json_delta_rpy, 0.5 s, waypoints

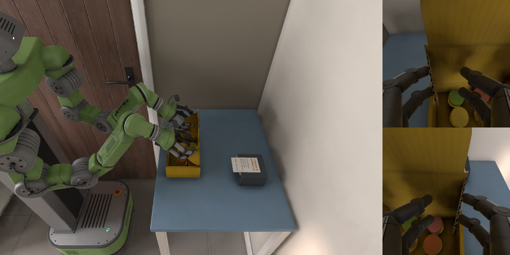R 641 -76 167, 82 7 -57, 8 -100 0, 43, tips 18 -28 147, 18 31 147, -18 25 146, -18 -28 146. L 641 65 167, 82 -7 -57, -8 -100 0, 44, tips 19 28 146, 18 -32 147, -18 -27 146, -18 28 147. Base. Camera 626 -654 852, 2 71 -70, 100 -1 2

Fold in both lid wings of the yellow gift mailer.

{"right": {"position": {"x": -10.2, "y": -19.9, "z": 40.0}, "rotation": {"roll": 1.7, "pitch": 0.4, "yaw": 7.2}, "grip": 0.61, "thumb": {"thumb_x": 0.0, "thumb_y": -19.5, "thumb_z": 0.0}, "index": {"index_x": 0.0, "index_y": 16.3, "index_z": -0.8}, "middle": {"middle_x": 0.0, "middle_y": 26.5, "middle_z": -0.2}, "ring": {"ring_x": 0.0, "ring_y": -19.1, "ring_z": 0.1}}, "left": {"position": {"x": -9.8, "y": 20.1, "z": 50.0}, "rotation": {"roll": -1.8, "pitch": 0.2, "yaw": -7.2}, "grip": 0.60, "thumb": {"thumb_x": 0.0, "thumb_y": 18.7, "thumb_z": 0.0}, "index": {"index_x": 0.0, "index_y": -14.9, "index_z": -0.6}, "middle": {"middle_x": 0.0, "middle_y": -20.7, "middle_z": 0.7}, "ring": {"ring_x": 0.0, "ring_y": 19.0, "ring_z": -0.4}}, "base": {"forward": 0.0, "left": -0.1, "turn_left": 0.0}}
